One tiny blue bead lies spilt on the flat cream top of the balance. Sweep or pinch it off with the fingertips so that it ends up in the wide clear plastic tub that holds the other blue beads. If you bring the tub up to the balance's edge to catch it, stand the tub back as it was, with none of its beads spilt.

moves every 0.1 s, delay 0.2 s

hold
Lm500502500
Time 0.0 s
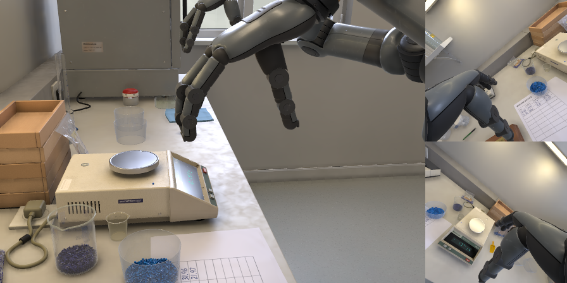C520 R501531471501600501401501487096t517487622i529606624m506607625r482607621e570531536 L507536362500600499599500514096t517513622i529394623m506393625r482393621e589534311

Lm500519499r501511502
Lm500544486r504542495
Li500501500m500554464r505563468
Lm500540458r503550450
Lm500517470r501522458
hold
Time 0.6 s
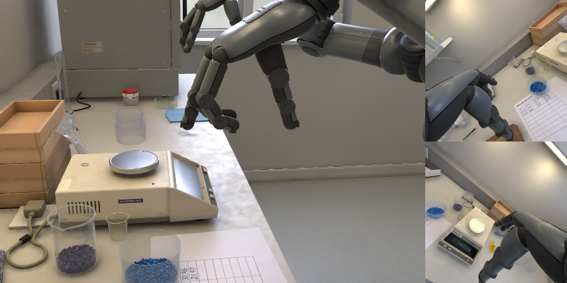C520 R501531471501600501401501486096t517487622i529606624m506607625r482607621e570531536 L508536362500600499599500514075t517513622i529395624m506447599r487450602e589534311

Lm500501494r500501493
Li500501501m500500496r500499495
L499501503t500494502i499511502m500500497r500499496
L497502508t500489502i499516500
L494503513t500488501i499513498
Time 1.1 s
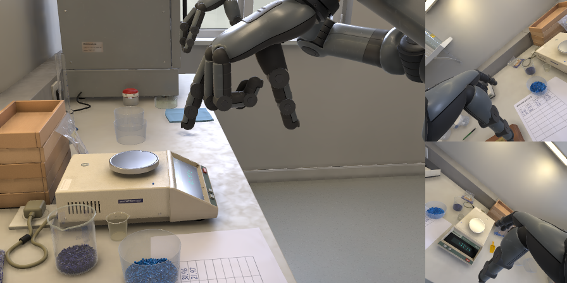C520 R501531471501600501401501486096t517487622i529606624m506607625r482607621e570531536 L507536362500600499599500514070t517513622i529396624m506456576r487460568e589534311

L492505518t500489499i499510492
L490507523t500490494i499511486
L488508526t500488486i499511487
L487509528t500489485i499510492
L487510529t500490490i499510498
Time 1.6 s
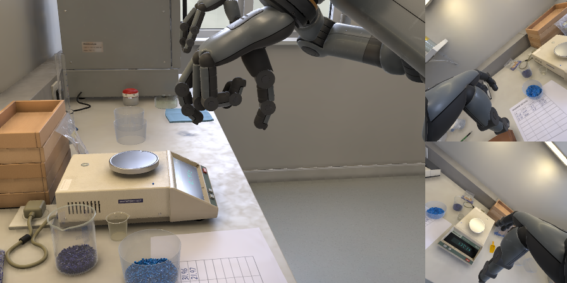C520 R501531471501600501401501486096t517487622i529606624m506607625r482607621e570531536 L503538371500600499599500514039t517494620i527421613m506456575r487460567e583535315

L487510530t500490496i499511500
L487510530t500490499i499511500
L487511530t500490500i499505500
L487512530t500492500i500503500
L487512529t500493500
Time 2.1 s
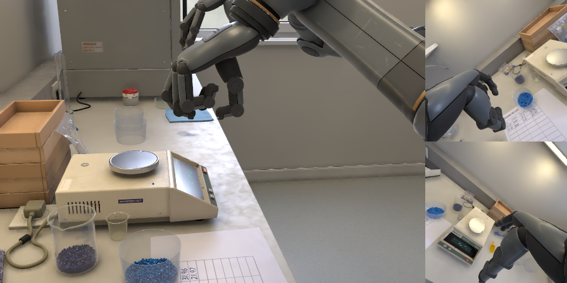C520 R501531471501600501401501487096t517487622i529606624m506607625r482607621e570531536 L496544387501600499599499514014t517477608i525437609m506456575r487460567e573536326

L487512529t500504499i500504498m500500499r500500499
L487513529t501498497i500509495m500500497r500500497e489499520
L487514528501500501500t500499500i500499500m500501500r500501500
L488515527i500497502m500500501r500500501
L488516527t499501501i500497502
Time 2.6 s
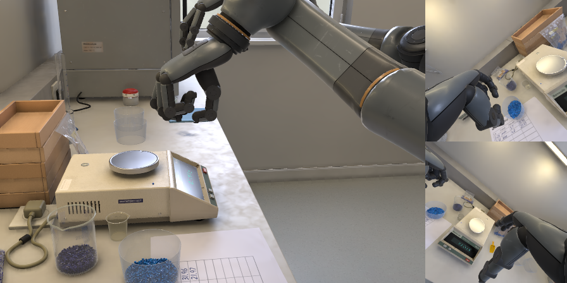C520 R501531471501600501401501486096t517487622i529606624m506607625r482607621e570531536 L488551403501600499599500514004t518471606i525444606m506456573r487460565e565537338

L487516527t501496498i500505498m500500498r500499499
L487517527t500499500i500499500m500500501r500500501
L488519526m500500501r500500501
L488520524m500500501
L488522523
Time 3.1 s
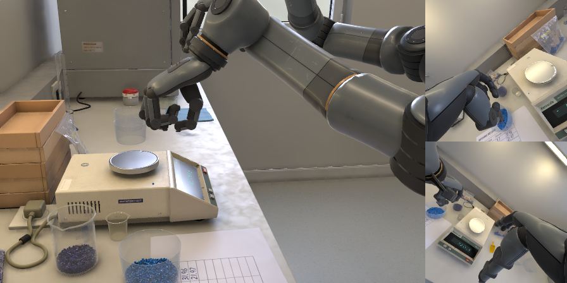C520 R501531471501600501401501486096t517487622i529606624m506607625r482607621e570531537 L481560418500600500599500514003t518468607i525441608m506456575r487460567e560538350

L489523522
L489525520
L490527517
L491526513
L493525509e500506511
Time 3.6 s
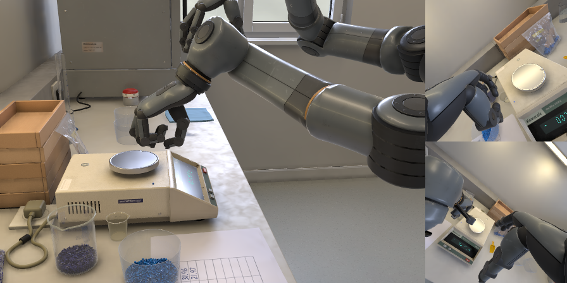C520 R501531471501600501401501486096t517487622i529606624m506607625r482607621e570531537 L475573430500600499599500514005t517469608i525439608m506456575r487460567e558542363

L496522505e500505506
L497518503
L498513501501500500500
L499509500
hold
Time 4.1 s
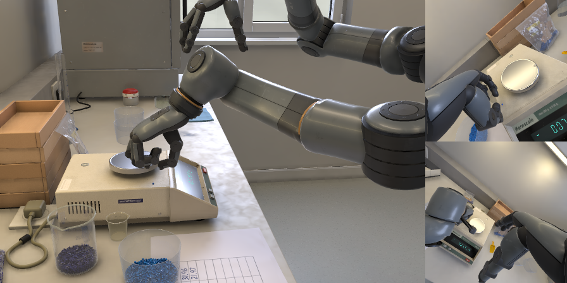C520 R501531471501600501401501486096t517487622i529606624m506607625r482607621e570531536 L472585434500600500599500514005t517469608i525439608m506456575r487460567e558545369

L500501500
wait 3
L500501499
L499504498
L499507497
L499508498
